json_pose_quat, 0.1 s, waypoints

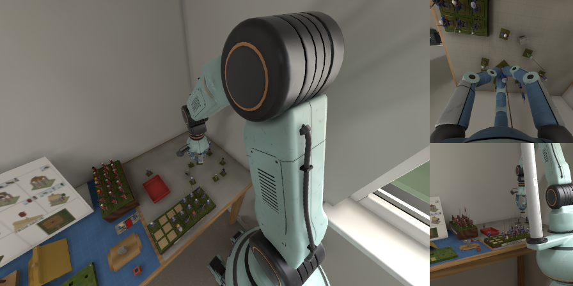R 394 -58 165, 1 1 -100, 91 -41 1, 5, tips 0 -9 146, 10 6 147, -9 5 146. Base. Head -41 46. Camera 34 157 698, 53 -46 -72, -65 -76 0
{"arm": {"position": [0.394, -0.058, 0.165], "rotation": [0.002, -0.838, -0.545, -0.009], "gripper": 0.005, "thumb": [0.000, -0.009, 0.146], "index": [0.010, 0.006, 0.147], "middle": [-0.009, 0.005, 0.146]}, "base": [0.000, 0.000, 0.000], "head": [-0.713, 0.801]}

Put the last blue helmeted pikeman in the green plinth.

{"arm": {"position": [0.384, -0.024, 0.164], "rotation": [0.009, -0.871, -0.491, -0.016], "gripper": 0.000, "thumb": [0.000, -0.004, 0.144], "index": [-0.001, 0.000, 0.141], "middle": [-0.001, 0.003, 0.143]}, "base": [0.000, -0.001, 0.000]}
